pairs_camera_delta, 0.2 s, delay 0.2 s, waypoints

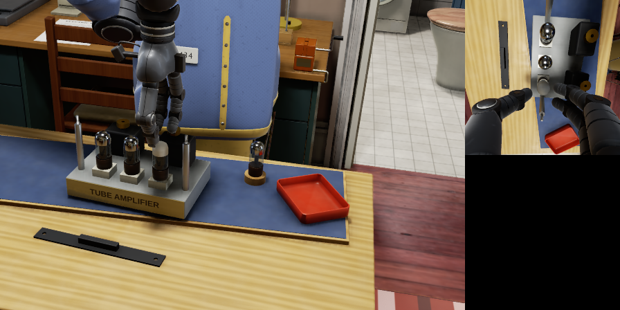R -139 -50 1183, -5 87 49, 27 -46 85, 38, tips 0 -31 177, 15 30 178, -15 29 178. Camera 725, 5 -87 -49

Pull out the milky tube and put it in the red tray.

position x=-1 y=+22 z=+12 rotation rx=+0.1 ry=-0.3 rz=-0.5 thumb thumb_x=+0 thumb_y=+0 thumb_z=+0 index index_x=+0 index_y=+0 index_z=+0 middle middle_x=+0 middle_y=+0 middle_z=+0
